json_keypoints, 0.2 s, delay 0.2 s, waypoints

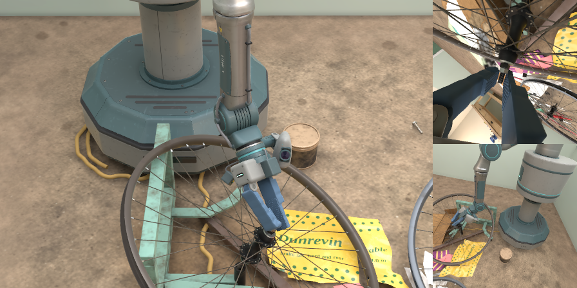R 596 264 235, 69 37 -62, -68 63 -38, 13. Camera 1489 170 1285, -73 -3 -68, -2 100 -2
{"arm": {"points": [514.0, 219.4, 309.3, 607.8, 253.8, 240.8, 585.1, 274.6, 228.2]}}

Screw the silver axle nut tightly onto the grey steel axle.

{"arm": {"points": [508.0, 224.9, 301.8, 603.0, 255.7, 234.5, 590.8, 269.4, 226.5]}}
